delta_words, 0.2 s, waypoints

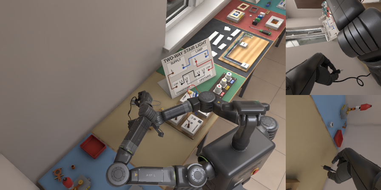R -95 1276 799, -28 70 66, -83 17 -53, 15, tips 15 26 125, 15 68 125, 7 44 74, -10 40 66, -21 39 60. L -62 1061 820, -65 58 49, -60 1 -80, 1, tips 16 -35 124, 16 -57 125, 7 -45 63, -10 -43 56, -22 -42 51. Base. Camera 1379, -2 78 63, 100 3 0

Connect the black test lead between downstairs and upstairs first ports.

R left 4 down 12 away 9 tipaway 0 close 1t500500500i500500500m500500499r500500500l500500500 L right 0 close 1t500492498i501508498m500500500r500500500l500500500
